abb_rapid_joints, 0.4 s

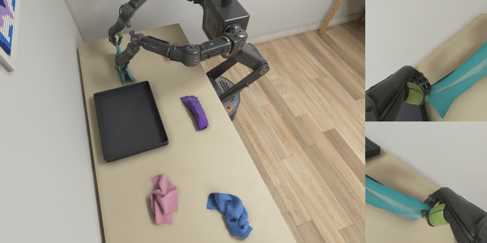R joints 106 25 -109 67 80 -54 53, 681 -146 880, 4 6 -100, 100 -4 4, 0, tips 17 43 122, 22 58 125, 4 57 125, -13 53 122, -27 55 109. L joints 98 18 -95 62 69 -62 50, 687 86 880, 5 -1 -100, -100 3 -5, 0, tips 17 -44 122, 21 -59 125, 5 -57 125, -12 -54 122, -28 -55 109. Torso joints 264. Base. Camera 675 1098 1835, -18 -49 -85, -94 33 0
T_ROB_R: MoveAbsJ [105.5,25.1,-109.3,67.2,79.9,-54.4,52.8], vmax, fine, tool0;
T_ROB_R: g_MoveTo 0.0;
T_ROB_R: Set_thumb [17.2,42.8,122.4];
T_ROB_R: Set_index [21.6,58.2,125.3];
T_ROB_R: Set_middle [4.2,57.1,124.5];
T_ROB_R: Set_ring [-12.7,53.4,121.9];
T_ROB_R: Set_little [-27.1,55.2,109.1];
T_ROB_L: MoveAbsJ [97.7,17.6,-94.9,62.0,68.7,-62.3,49.6], vmax, fine, tool0;
T_ROB_L: g_MoveTo 0.0;
T_ROB_L: Set_thumb [16.7,-44.1,121.7];
T_ROB_L: Set_index [21.0,-58.8,125.2];
T_ROB_L: Set_middle [4.5,-57.2,124.6];
T_ROB_L: Set_ring [-12.1,-53.6,121.9];
T_ROB_L: Set_little [-27.8,-55.5,109.0];
Set_torso [264.4];
Set_base [0.0,0.0,0.0];

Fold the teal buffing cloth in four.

T_ROB_R: MoveAbsJ [107.9,28.0,-107.7,69.4,81.0,-56.1,50.0], vmax, fine, tool0;
T_ROB_R: Set_thumb [17.1,54.9,116.9];
T_ROB_R: Set_index [20.8,47.3,121.3];
T_ROB_R: Set_middle [4.7,53.7,123.3];
T_ROB_R: Set_ring [-12.7,52.4,121.9];
T_ROB_R: Set_little [-27.1,55.0,109.1];
T_ROB_L: MoveAbsJ [100.3,16.8,-93.8,64.1,68.5,-65.7,52.5], vmax, fine, tool0;
T_ROB_L: Set_thumb [17.5,-55.0,117.3];
T_ROB_L: Set_index [20.8,-48.3,121.1];
T_ROB_L: Set_middle [4.7,-52.8,122.7];
T_ROB_L: Set_ring [-12.1,-54.3,121.9];
T_ROB_L: Set_little [-27.8,-55.4,109.0];
Set_base [-0.2,0.0,0.0];
